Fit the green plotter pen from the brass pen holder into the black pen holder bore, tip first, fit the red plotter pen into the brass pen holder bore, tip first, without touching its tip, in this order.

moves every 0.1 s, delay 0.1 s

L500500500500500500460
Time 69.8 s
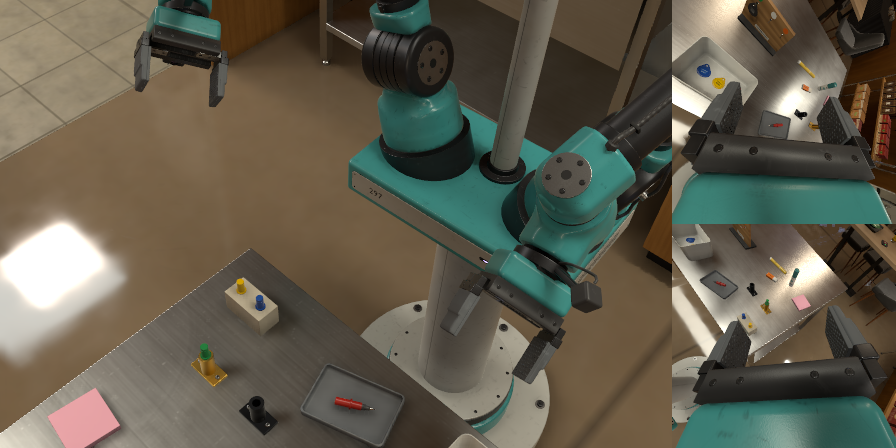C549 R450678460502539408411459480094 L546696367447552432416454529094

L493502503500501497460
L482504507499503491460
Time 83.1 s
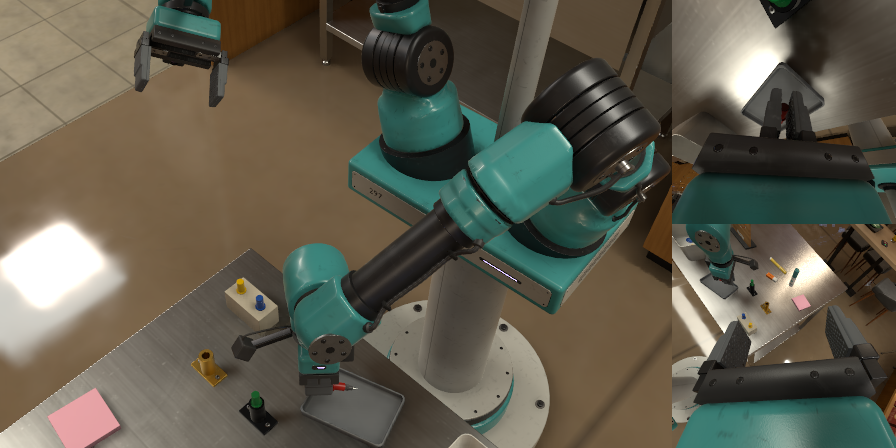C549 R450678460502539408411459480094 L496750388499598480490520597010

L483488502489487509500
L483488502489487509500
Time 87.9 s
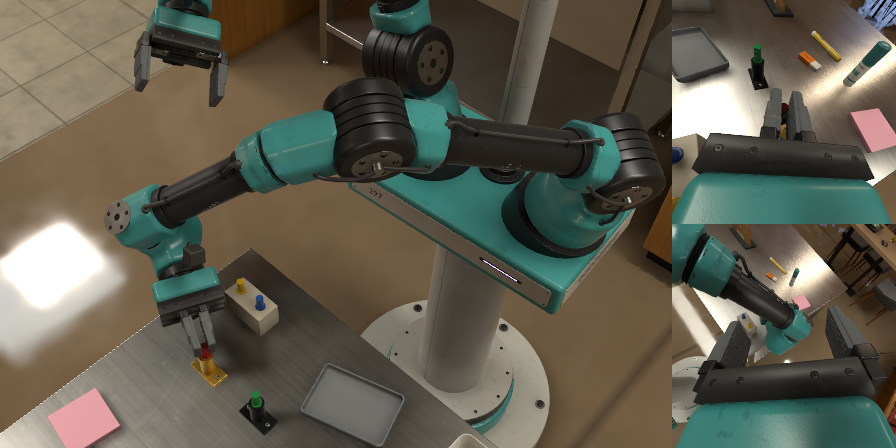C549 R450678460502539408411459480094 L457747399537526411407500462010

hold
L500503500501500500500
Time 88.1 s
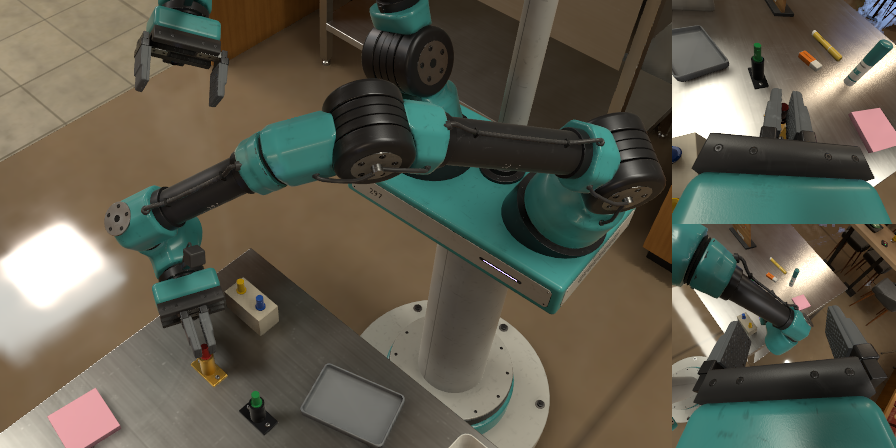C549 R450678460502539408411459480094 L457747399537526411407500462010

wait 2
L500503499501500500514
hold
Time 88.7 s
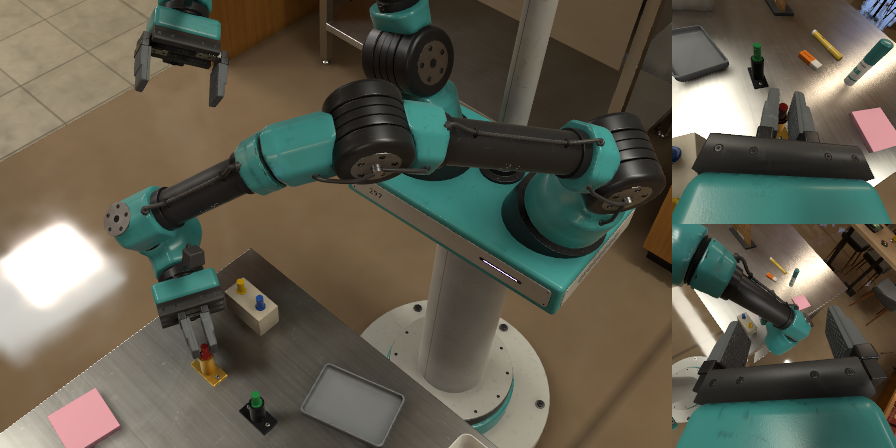C549 R450678460502539408411459480094 L457748399537526411407501462024

L500496501
L499491503
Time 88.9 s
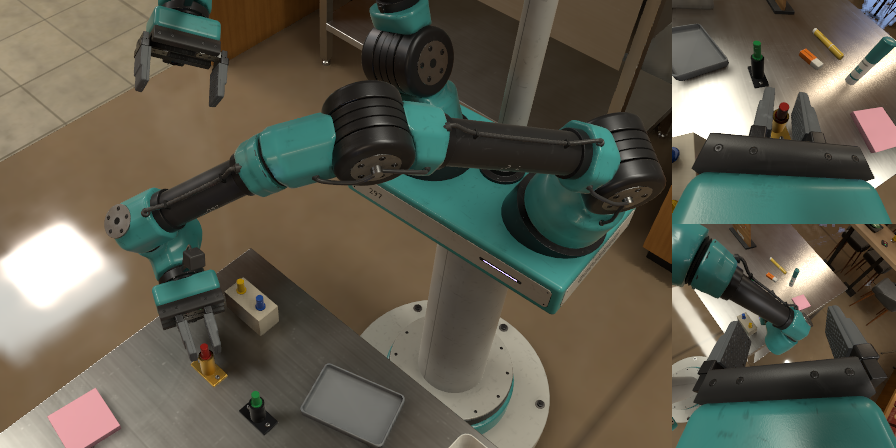C549 R450678460502539408411459480094 L457748399537526411407501462024

L497482507500500500536
L495473511
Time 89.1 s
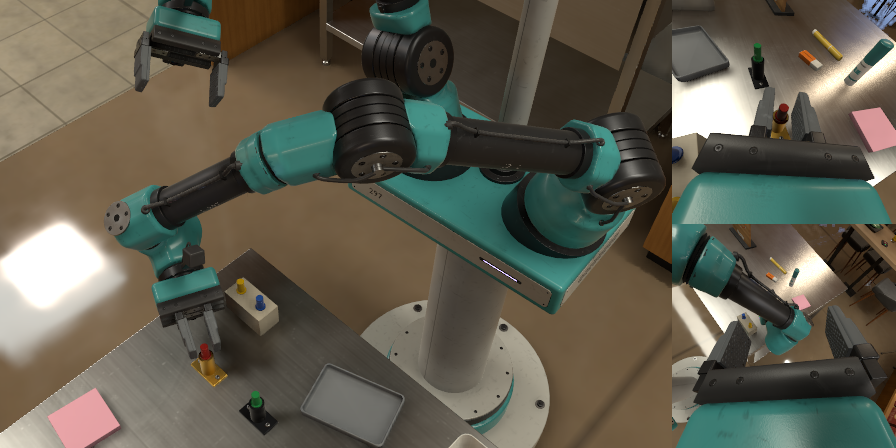C549 R450678460502539408411459480094 L457745400537526411407501462024

L501467514500500500540
L512466515500500500540
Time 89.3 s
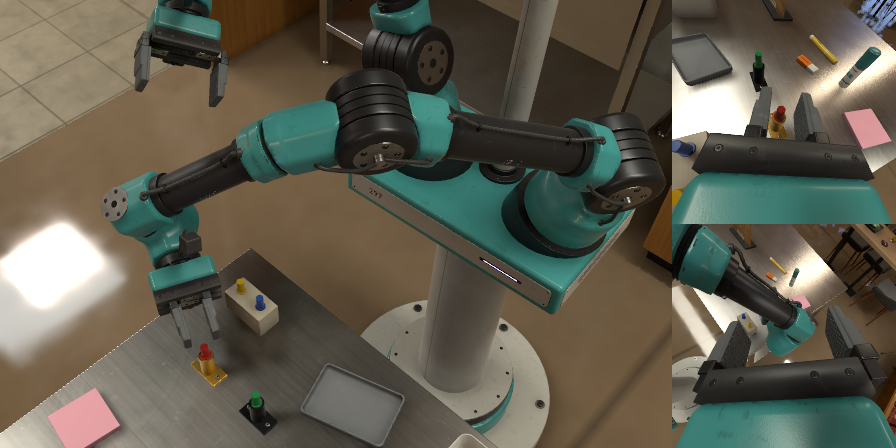C549 R450678460502539408411459480094 L456739403537526411407501462039

L516470515500500500540
L512476517500500500540
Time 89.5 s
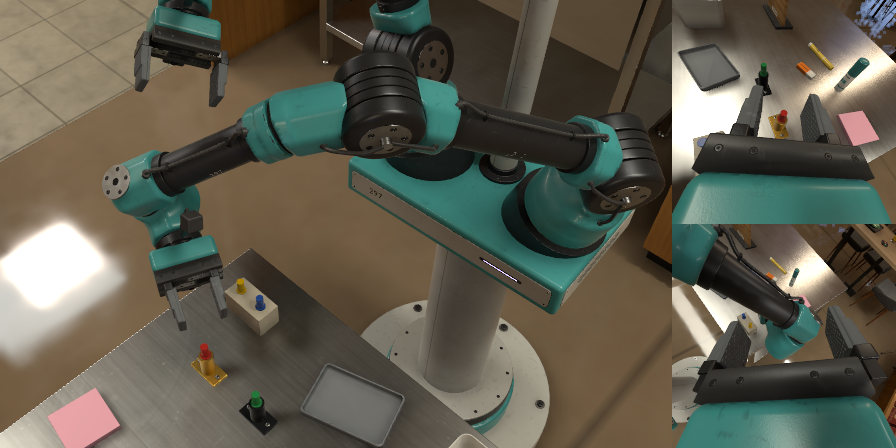C549 R450678460502539408411459480094 L459731406536526411407500462057

L507485514500500500532
L503494506
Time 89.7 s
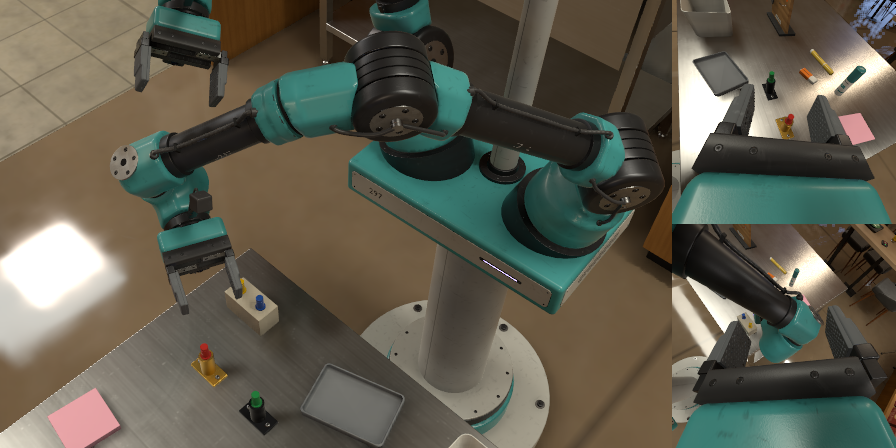C549 R450678460502539408411459480094 L462727410536526411407500463075

hold
hold
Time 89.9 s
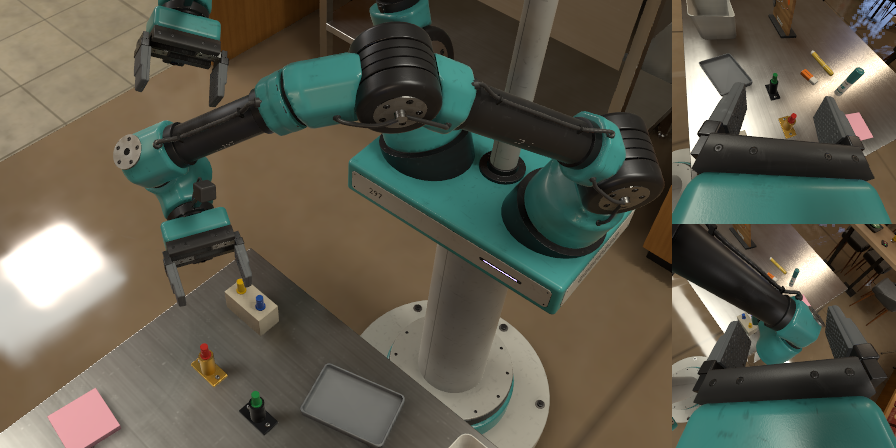C549 R450678460502539408411459480094 L462726410536526411407500463093

hold
hold
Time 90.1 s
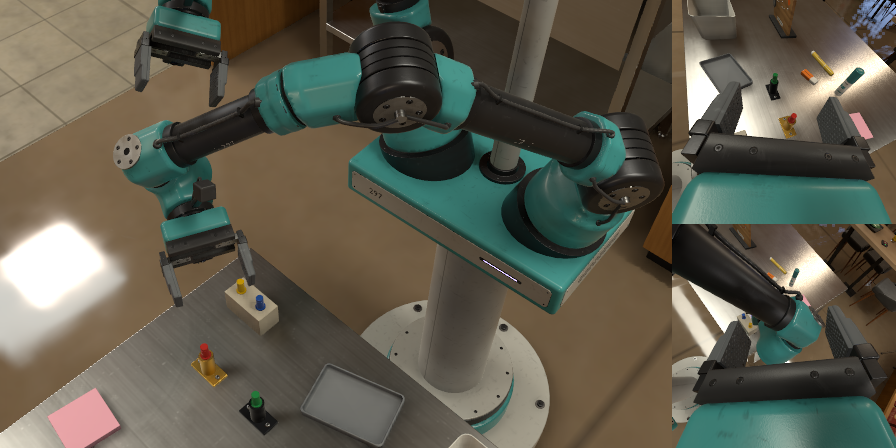C549 R450678460502539408411459480094 L462726410536526411407500462094

hold
hold
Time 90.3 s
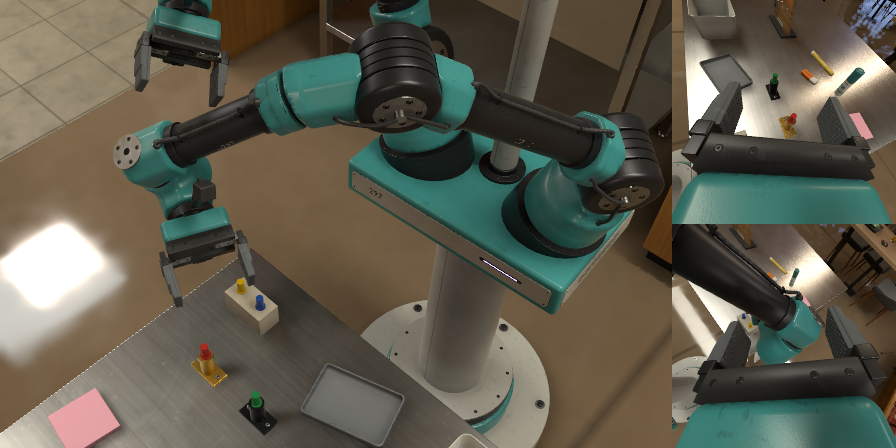C549 R450678460502539408411459480094 L462726410536526411407500462094

hold
hold
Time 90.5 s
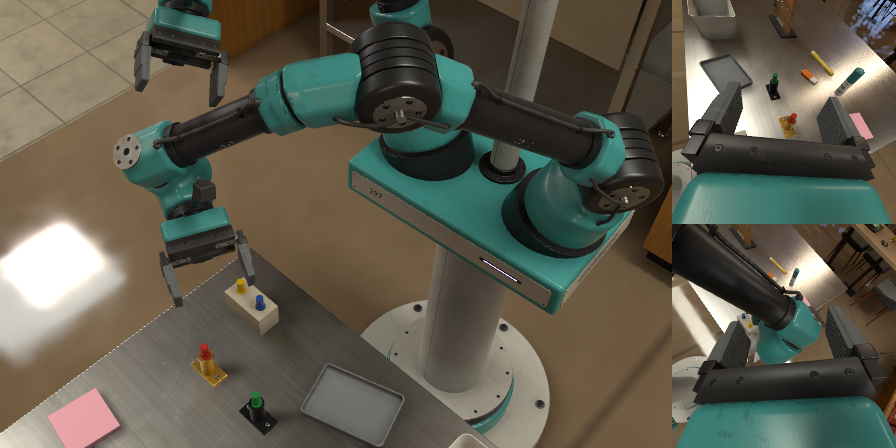C549 R450678460502539408411459480094 L462726410536526411407500462094

hold
hold
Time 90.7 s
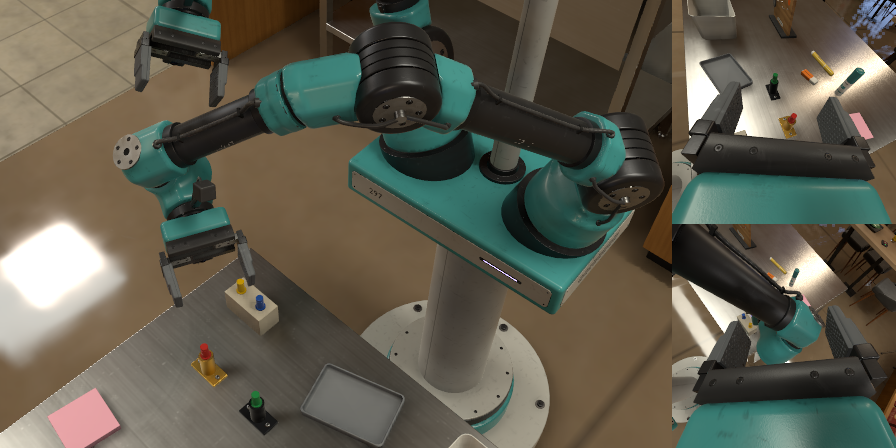C549 R450678460502539408411459480094 L462726410536526411407500462094

done
